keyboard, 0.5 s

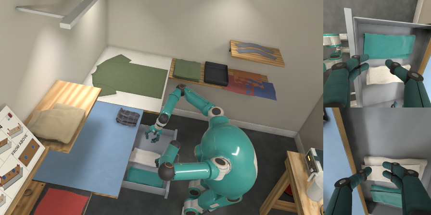R 113 1514 1420, -29 95 5, 93 30 -20, 24, tips 0 -21 146, 12 20 147, -12 20 146. L 197 1498 1157, -21 98 3, -97 -21 14, 36, tips 0 27 145, 12 -26 146, -12 -26 146. Base. Camera 2351, 8 64 76, 99 -13 0

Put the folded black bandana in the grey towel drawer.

B 9 -37 0.0
